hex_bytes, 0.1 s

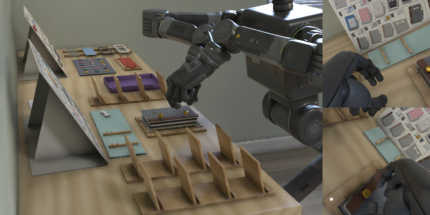R 67 473 1349, 1 100 -1, -79 1 -61, 15, tips 18 25 107, 17 68 108, 7 43 73, -10 40 64, -22 39 58. L 57 406 1204, -6 96 27, 95 -2 31, 23, tips 15 -28 124, 24 -66 126, 6 -66 125, -10 -41 66, -21 -39 60. Base. Camera 531, 0 33 94, 100 0 0

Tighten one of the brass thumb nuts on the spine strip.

6E677B7F482989D726D7180080080080080080080080B80F80180180E7FD8008118CA7F38368377886AFC1F800800800800800800800800800800800800800800800800800800
